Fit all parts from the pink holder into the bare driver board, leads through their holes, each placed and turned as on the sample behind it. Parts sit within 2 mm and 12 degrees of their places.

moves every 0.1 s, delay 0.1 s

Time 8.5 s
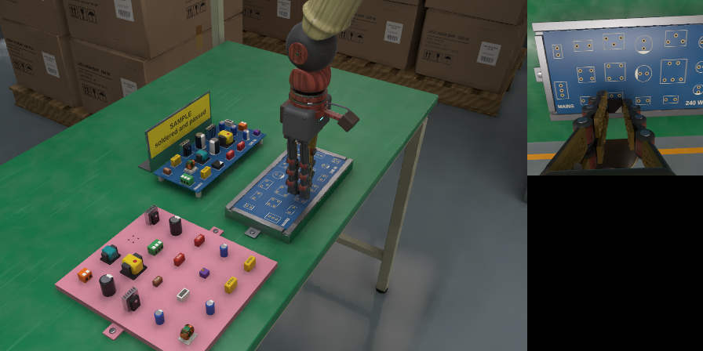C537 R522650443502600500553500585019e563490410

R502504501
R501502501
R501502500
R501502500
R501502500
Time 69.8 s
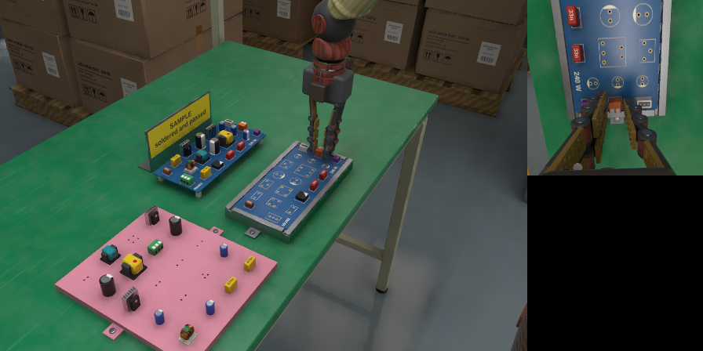C537 R535653481500600499415500553022e581509424

R500495499
R500489499
R498482493
R493477481
R486479465
R479485452
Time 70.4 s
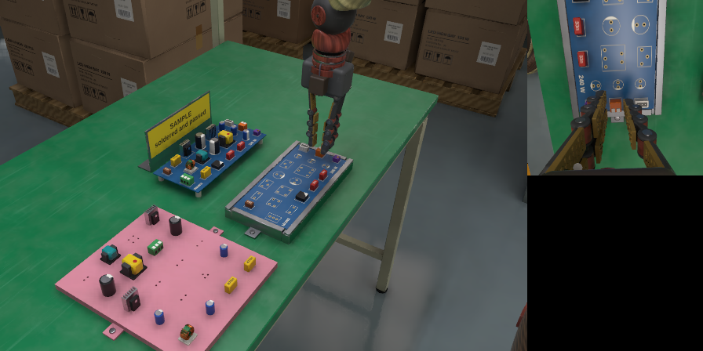C537 R533647478500600499415500553022e582505420

R475492443
R474496441
R474498441
R475498441
R475498442500500500500
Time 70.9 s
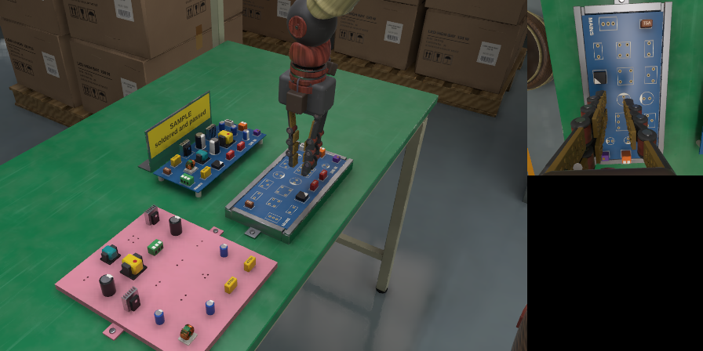C537 R520644450500600500415500553022e575497404

R475498442
R475499442
R475499442
R476502445
R478506450
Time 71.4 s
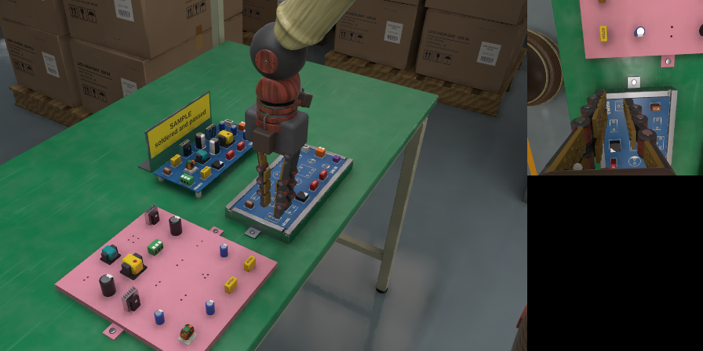C537 R506644419501600501415500553022e567495387

R483511460
R489517472
R494517484
R498512494
R501506499
